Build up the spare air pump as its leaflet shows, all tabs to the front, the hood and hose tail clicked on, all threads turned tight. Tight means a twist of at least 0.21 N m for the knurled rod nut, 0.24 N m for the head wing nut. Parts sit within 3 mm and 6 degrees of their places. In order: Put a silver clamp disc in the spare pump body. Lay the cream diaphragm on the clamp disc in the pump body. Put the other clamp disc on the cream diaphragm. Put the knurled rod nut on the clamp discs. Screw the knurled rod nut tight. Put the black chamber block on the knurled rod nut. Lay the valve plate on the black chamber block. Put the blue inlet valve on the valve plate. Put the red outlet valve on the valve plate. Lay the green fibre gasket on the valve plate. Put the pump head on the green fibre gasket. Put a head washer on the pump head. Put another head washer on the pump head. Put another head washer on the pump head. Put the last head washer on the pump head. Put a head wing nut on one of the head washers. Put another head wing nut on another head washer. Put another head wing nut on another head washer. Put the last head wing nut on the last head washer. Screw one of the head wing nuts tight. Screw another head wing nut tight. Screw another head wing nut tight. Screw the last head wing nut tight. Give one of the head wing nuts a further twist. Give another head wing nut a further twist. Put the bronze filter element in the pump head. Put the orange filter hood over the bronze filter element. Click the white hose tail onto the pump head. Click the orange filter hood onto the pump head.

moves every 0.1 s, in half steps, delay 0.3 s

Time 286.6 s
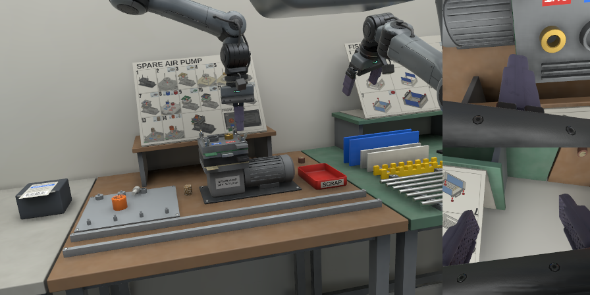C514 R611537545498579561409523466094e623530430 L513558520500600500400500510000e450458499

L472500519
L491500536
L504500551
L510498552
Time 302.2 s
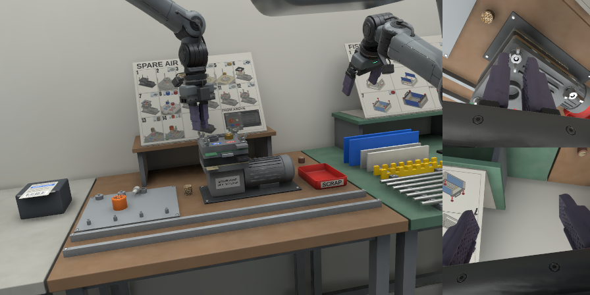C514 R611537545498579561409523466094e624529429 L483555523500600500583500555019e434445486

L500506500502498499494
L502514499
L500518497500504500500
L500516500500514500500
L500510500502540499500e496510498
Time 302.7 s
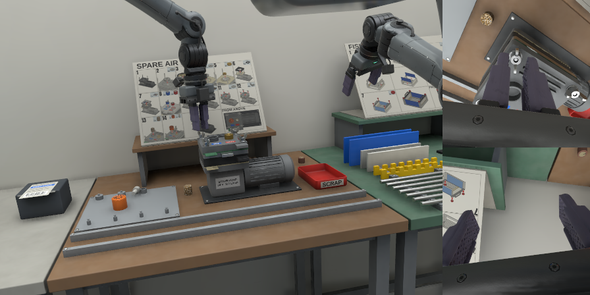C514 R611537545498579561409523466094e624529429 L483555523500600500584500554019e434445486

L500502500500570500500e496506498
L499500498500586500500
L500500500500590500497e497502500
L500500500500592500508
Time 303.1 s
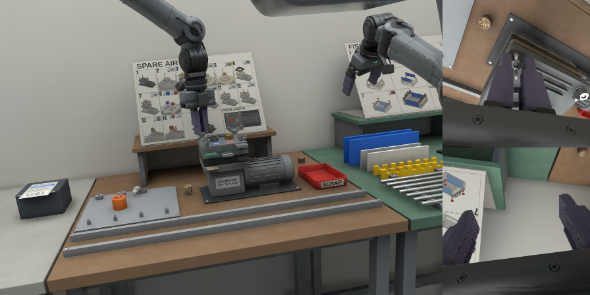C514 R611537545498579561409523466094e624530429 L483559523501600500589499546013e434447486

L500500500500594500500
Re500498500 L500500500500572500500e500498500
L500500500500534500500
hold
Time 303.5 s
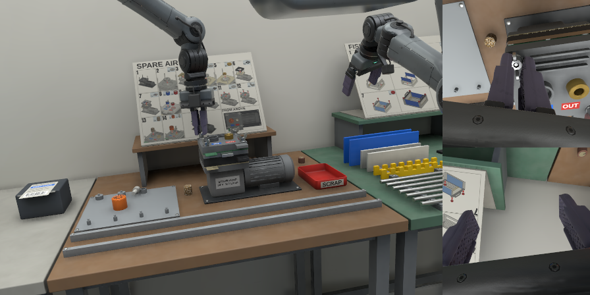C514 R611537545498579561409523466094e623531430 L483559523501600500597499475013e434447487

hold
L500500500500528500500
L500498500500554500500e496506498
L500498500501564502500
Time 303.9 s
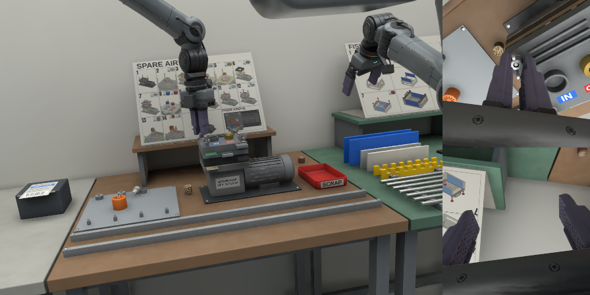C514 R611537545498579561409523466094e623530430 L483559523501600499584499446014e434447487

L501498502502562499500
L501498502500540500505
hold
L500498500500506500500
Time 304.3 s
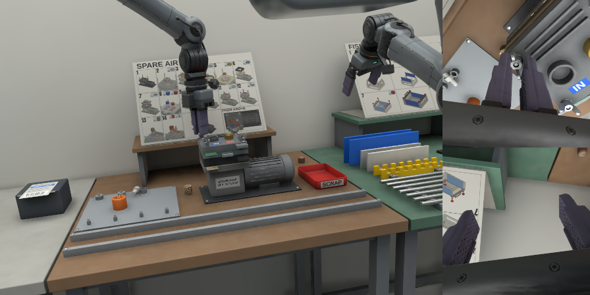C514 R611537545498579561409523466094e623531430 L483559523500600500563500423016e434448487

hold
hold
hold
hold
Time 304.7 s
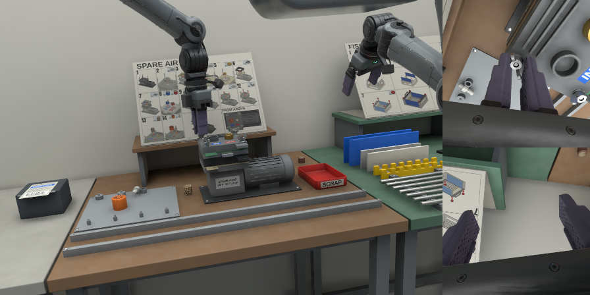C514 R611537545498579561409523466094e623531430 L483559523500600500550500413016e435447487

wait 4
L501496502500488500510
L501492502500470500504
L503482500500462500500
L506470498502454499500
L512466490500434500500
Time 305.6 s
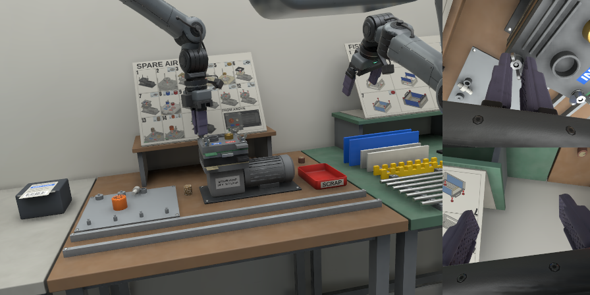C514 R611537545498579561409523466094e623531430 L483559523500600499554499416015e435447487

L520468483500416500500
L529474478500408500500
Re500498500 L535478476500402500500e505502506
L539482475498398501500e510504512
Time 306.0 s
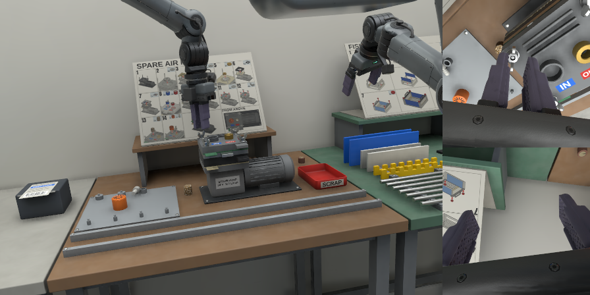C514 R611537545498579561409523466094e623531430 L485553522501600500582500443020e433447485

L539486472498398501500e512508514
L542494469500400500500e516514515
L545498467500400500500e520510520
L545502469500398500500e525496526
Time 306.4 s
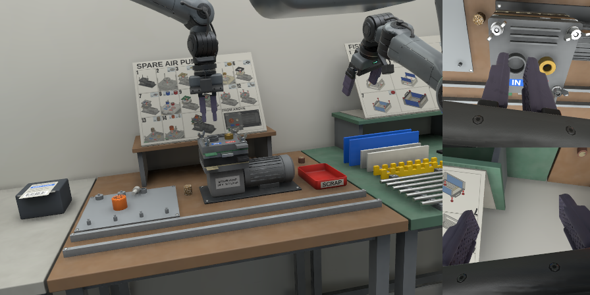C514 R611537545498579561409523466094e623530430 L492548517500600500599500514020e433448486

L543508471500398500500e528504526
L541514471500398500500e528518523
L539520472500398500500e531508527
L535524476499398498500e531506524
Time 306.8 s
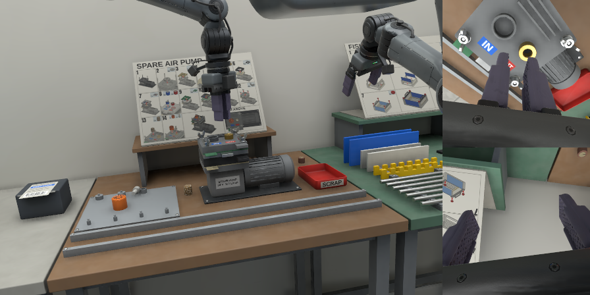C514 R611537545498579561409523466094e623531430 L502547510500600500562500579020e438449490

L528526481500402500500
L520524486500422500500
L512518490500444500500
L505510496500470500500
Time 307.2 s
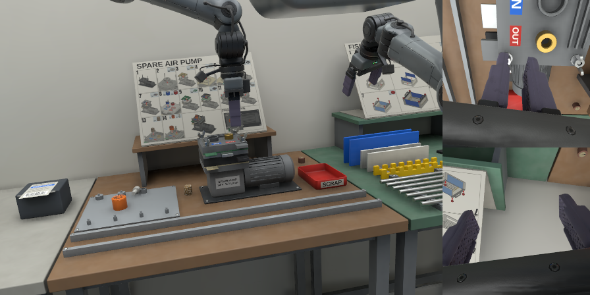C514 R611537545498579561409523466094e623530430 L510551504500600500489500599020e445452496

hold
L500500500
L499500498500500500500
hold
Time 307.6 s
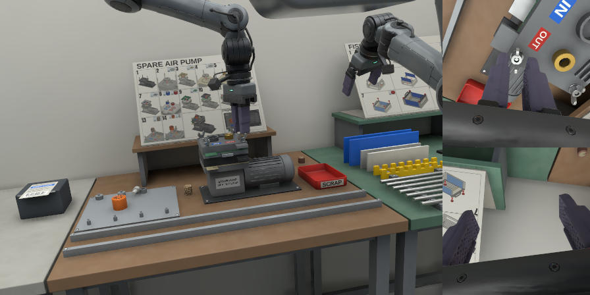C514 R611537545498579561409523466094e623530430 L513555501499600500448500585020e447457497

L500500500500500500493
L500506500500498500500
L500514500
L500516500499510498500
L500512500499528498500
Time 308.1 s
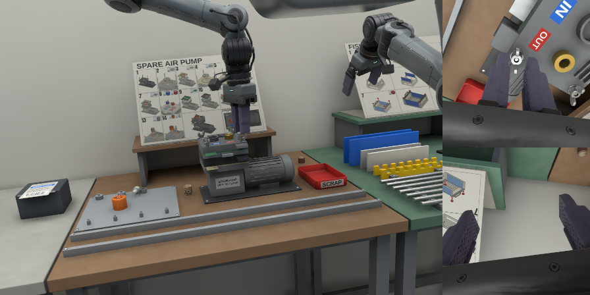C514 R611537545498579561409523466094e623530430 L513556501499600500447500585020e447457497

L500506500500560500500e504492505
L500502500500588500500
L502500499500598500500e505478509
L502500499500600500497
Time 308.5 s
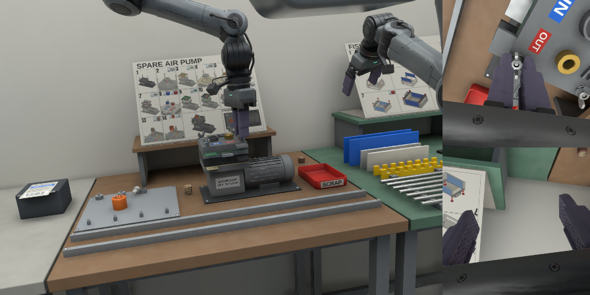C514 R611537545498579561409523466094e623530430 L513559501500600500460500592013e447459496

L502500499500602500500
L502500499500604500500e506480508
L502500499500604500500
L502500499500602500500
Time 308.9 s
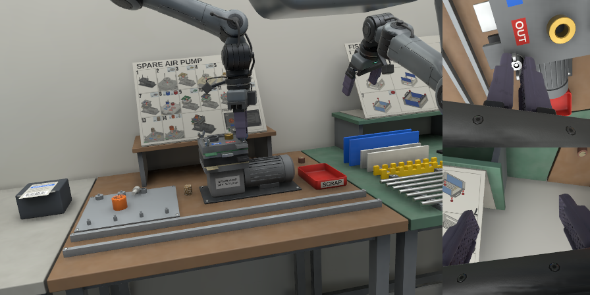C514 R611537545498579561409523466094e623531430 L513559501500600500532500595013e449455498

L500500500500590500500
L500500500500570500500e508482506
L500500500500542500500
hold
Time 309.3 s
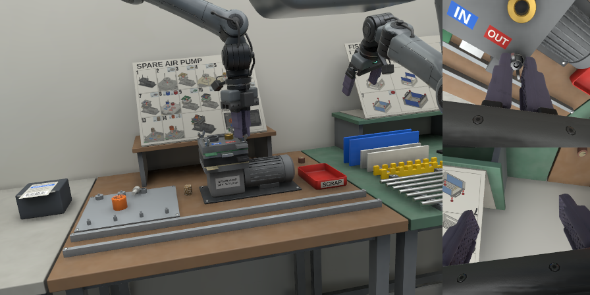C514 R611537545498579561409523466094e623530430 L513559501500600500588500547015e450451500

hold
hold
hold
hold
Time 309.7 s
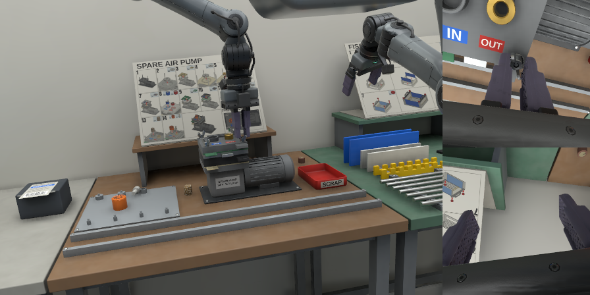C514 R611537545498579561409523466094e623531430 L513559501500600500597500525016e451449500

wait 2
L500500500500488500510
L500496500500470500504
L498480504500458500500
L498462513500448500500
L493454532500430500500
L492456549500410500500e491476492
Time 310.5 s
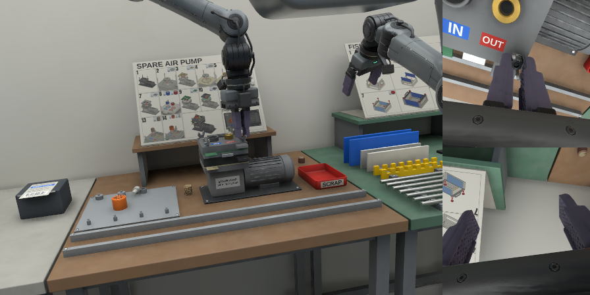C514 R611537545498579561409523466094e623531430 L513559501500600500593500537013e451450500

L489470564500400500500e493486495
L489490573500396500500e499506498
Re503500500 L489514570500396500500e505522503
L490530562500400500500e511534507
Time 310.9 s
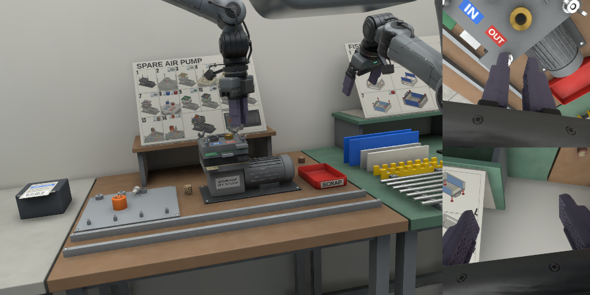C514 R611537545498579561409523466094e623531430 L512550508500600500561500579020e448446498

Re502496499 L493536548500418500500e510532505
L495534528500440500500
L498518513500468500500
hold
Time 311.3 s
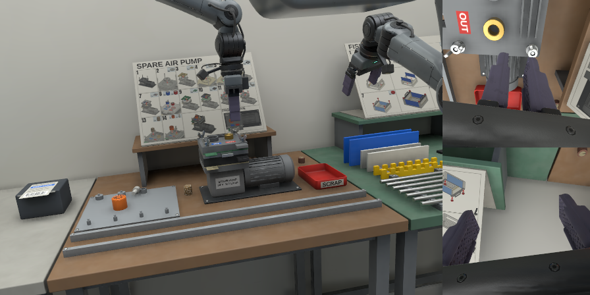C514 R611537545498579561409523467094e623530430 L510551523500600500487500599020e449450499

hold
L500500500
L500502500502500499493
L500506500
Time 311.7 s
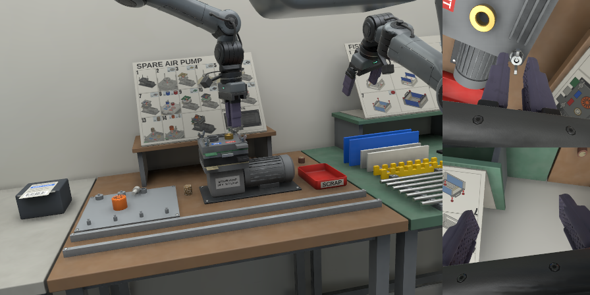C514 R611537545498579561409523466094e623530430 L509556527500600499459501591020e450454499

L500512500
L500514500501512502500
L500512500501528502500
L501506502502556499500
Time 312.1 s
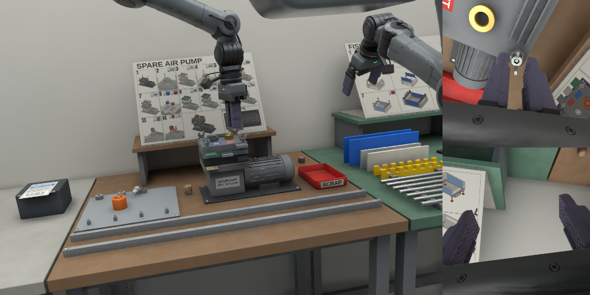C514 R611537545498579561409523466094e623530430 L509556527501600500459500591020e450454499

L500502500502580499500e508480506
L500500500500592500500
L500498500500594500500
L500498500500594500497
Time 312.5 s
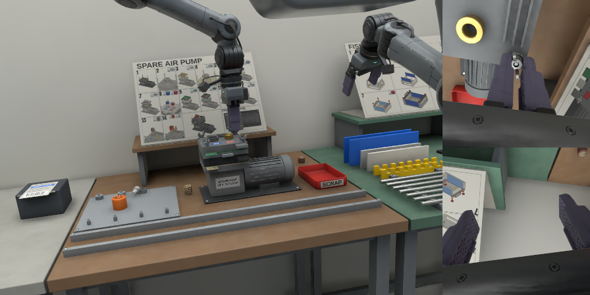C514 R611537545498579561409523466094e623530430 L509559527501600501490499600013e450455499

L500500500500594500500e511474509
L500500500500596500508
L500500500501594502500
L500500500500580500500
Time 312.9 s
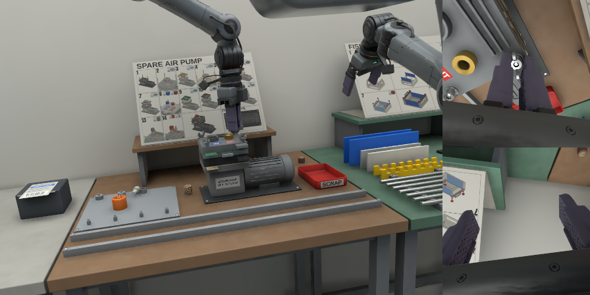C514 R611537545498579561409523466094e623530430 L509559527501600500558499582014e452450501

L500498500500562500500e500500500
L500498500502536499500
hold
L500498500500506500500
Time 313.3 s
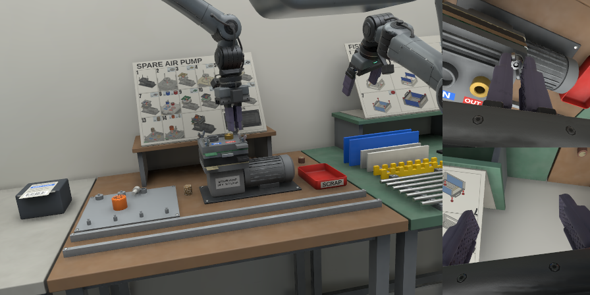C514 R611537545498579561409523466094e623530430 L509559527501600499595500532015e455445502

hold
hold
hold
hold
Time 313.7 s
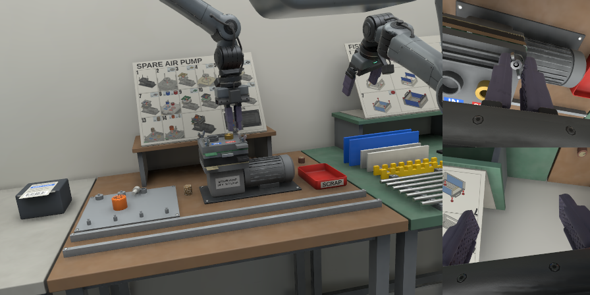C514 R611537545498579561409523466094e623530430 L509559527501600500597499523016e454446502

hold
L501498502
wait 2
L501496502500484500510
L500492500500468500504
L491480489500468500500
L479468473500472500500
L453474442501478502500
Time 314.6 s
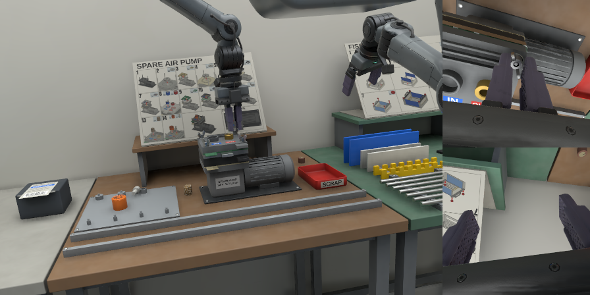C514 R611537545498579561409523466094e623530430 L509559527501600500597499525015e454446502

L437484417501486502500
L431496404498488501500
L432506405498488501500
L448512424501490502500
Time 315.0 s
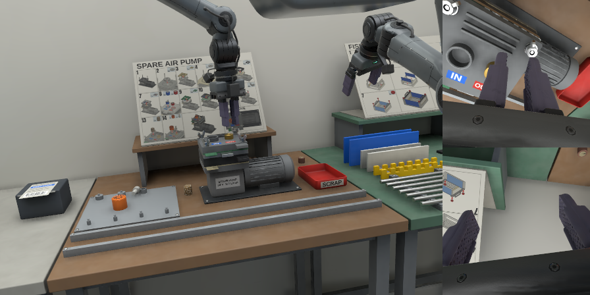C514 R611537545498579561409523466094e623530430 L504554520501600501587499548020e446444497

L463516445500492500500e453528448
L481510472e474526464
Re503500500 L492504491
hold
